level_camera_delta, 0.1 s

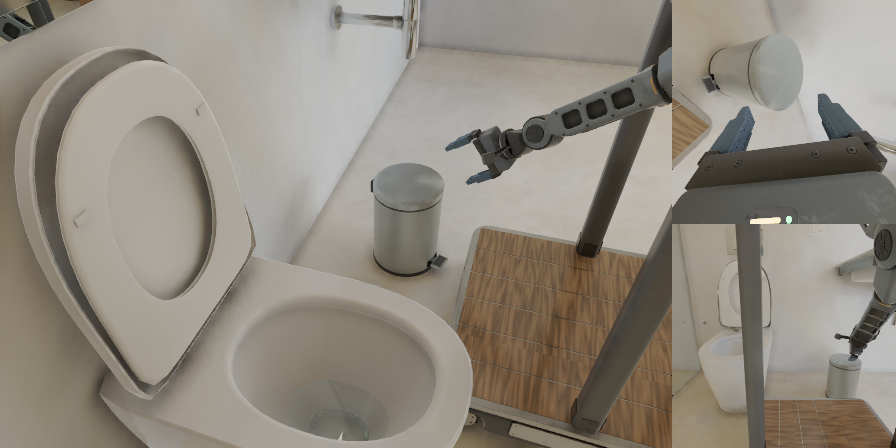R 275 748 1062, -62 64 45, -53 -77 36, 90. Camera 1145, -3 66 75, 100 5 0

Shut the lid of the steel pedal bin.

R500499500500500500500
